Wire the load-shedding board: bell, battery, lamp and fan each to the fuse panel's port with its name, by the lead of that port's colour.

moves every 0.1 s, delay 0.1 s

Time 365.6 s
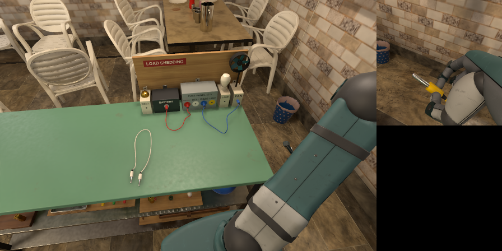C549 R618682358494587550598497518002t520535606i521557608m506545562e575555307 E485549

hold
hold
hold
hold
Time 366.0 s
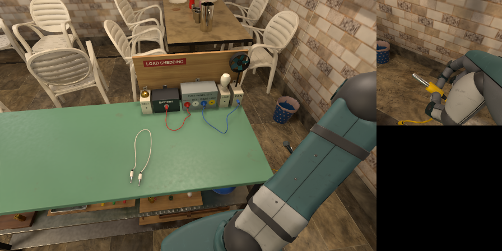C549 R618682358494587550598497518002t520535606i521557608m506545562e575555307 E485549

hold
hold
hold
hold
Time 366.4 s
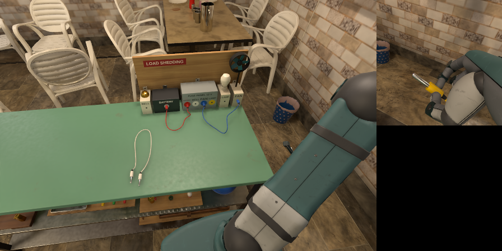C549 R618682358494587550598497518002t520535606i521557608m506545562e575555307 E485549

hold
hold
hold
hold
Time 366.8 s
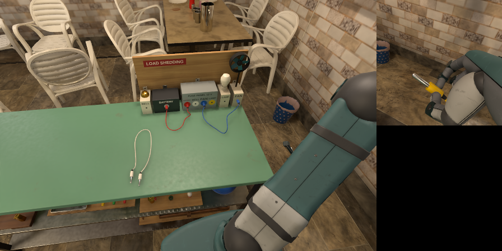C549 R618682358494587550598497518002t520535606i521557608m506545562e575555307 E485549

hold
hold
hold
Rt503512494i500487492
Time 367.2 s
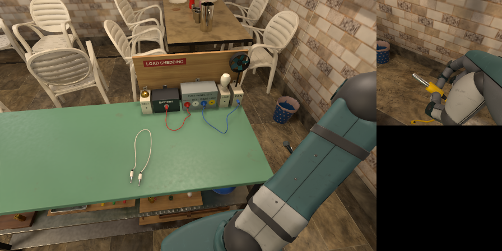C549 R618682358494587550598497518002t520535606i521557608m506545562e575555307 E485549

hold
hold
Ri502488493
hold
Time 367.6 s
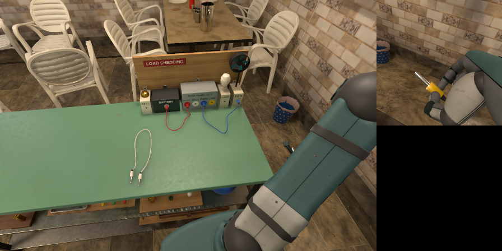C549 R618682358494587550598497518002t521534606i519556608m506545562e575555307 E485549

hold
Rt500513494i500487492
hold
hold
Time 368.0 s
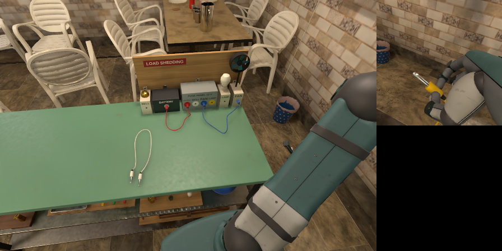C549 R618682358494587550598497518002t520534607i520557608m506545562e575555307 E485549

hold
hold
hold
hold
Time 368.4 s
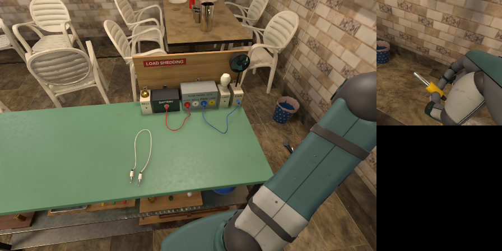C549 R618682358494587550598497518002t520534607i519557608m506545562e575555307 E485549

hold
hold
hold
hold
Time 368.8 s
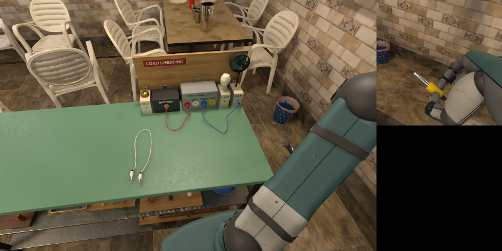C549 R618682358494587550598497518002t520534607i519557608m506545562e575555307 E485549

hold
hold
R500495502
R499488504500499500500
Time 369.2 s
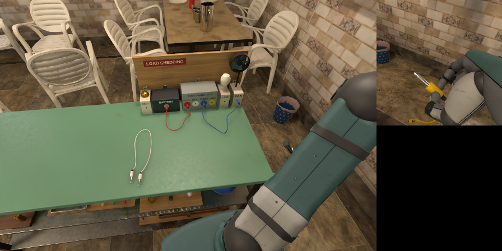C549 R618682359494587550598497518002t520534607i519557608m506545562e574555307 E485549

R499479507499498500500
R498471510499497500500
R498462513499496499500
R498454516498495499500
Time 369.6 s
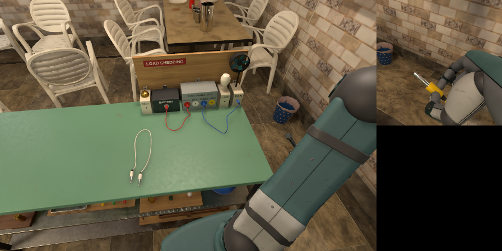C549 R617670362493587548598496522002t520534607i519557608m506545562e566548301 E485549

R498449518498495500500
R497447518498495500500
R497447519499495499500
R497447519499495499500
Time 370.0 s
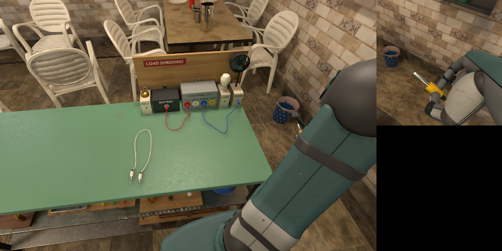C549 R616648370490589545596496529002t520534607i519557608m506545562e554540290 E485549

R497447519498495500500
R497447519498495500500
R498447519499495499500
R497448519499495499500
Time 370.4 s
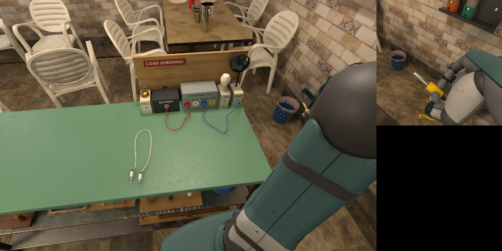C549 R615628376488590543594496535002t520534607i519557608m506545562e547538285 E485549

R497447519498496500500
R497447519498496500500
R494448519499495499500
R490450518499494499500
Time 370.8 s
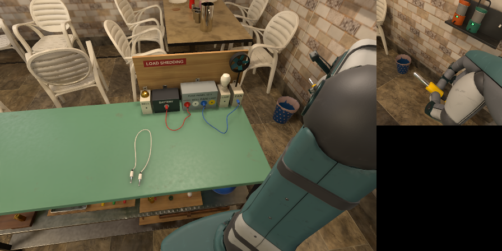C549 R614603385486591539591496542002t520534607i519557608m506545562e544537281 E485549

R480458514498493498500t500512494
R470470510498491498500
R463482505498490498500
R460492502499490498500
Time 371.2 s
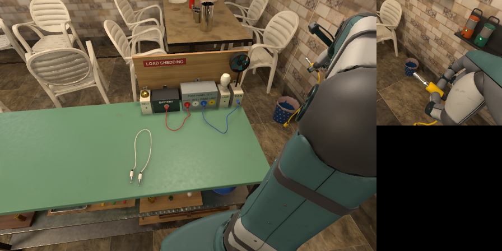C549 R603589389484593535585495553002t520534607i519557608m506545562e541537279 E485549

R460498500499490498500
R460500499499490498500
R459501499499489498500
R458501499499489498500
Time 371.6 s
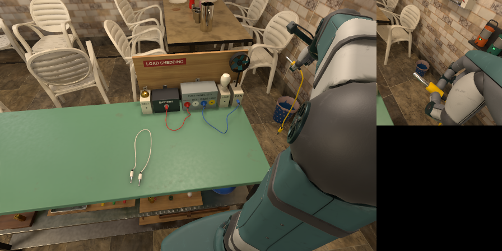C549 R588589388483593531577493563002t520534607i519557608m506545562e537536273 E485549

R459501499498489498500
R459502499498489498500
R460505499499489498500
R461510499499489498500
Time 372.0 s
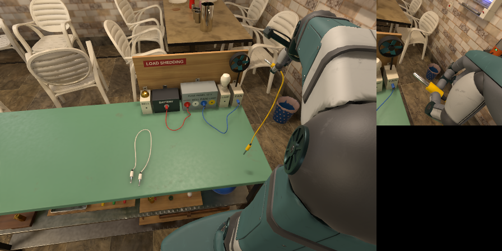C549 R570591387482595526564492576002t520534607i519557608m506545562e534536266 E485549

R465518499499489498500
R471526499499490497500
R478532499499492497500
R482535499499493498500
